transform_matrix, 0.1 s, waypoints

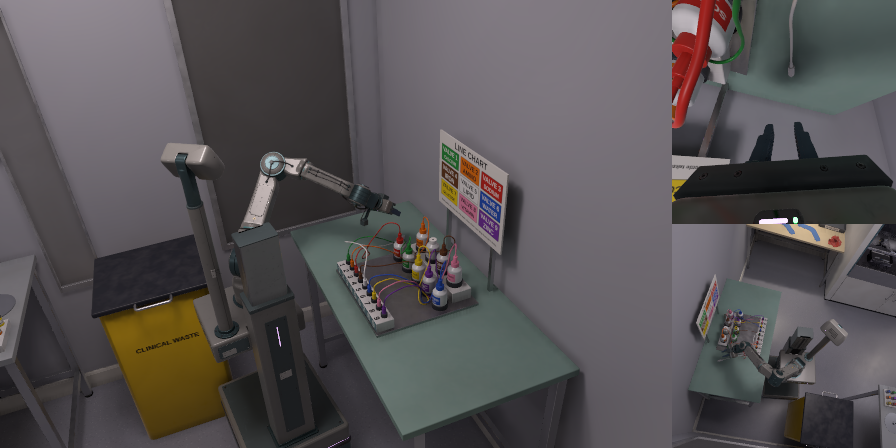R 29 -621 156, 15 -74 -66, 94 32 -14, 28. Base. Camera -1606 340 1295, 78 -33 -53, -44 -89 -9
matrix: -0.315 0.938 0.147 0.029 0.599 0.316 -0.736 -0.621 -0.736 -0.144 -0.661 0.156; gripper: 0.028
base: 0.000 0.000 0.000

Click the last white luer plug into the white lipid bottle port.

matrix: -0.125 0.987 0.096 0.042 0.688 0.157 -0.708 -0.623 -0.715 -0.022 -0.699 0.101
base: 0.000 0.000 -0.001
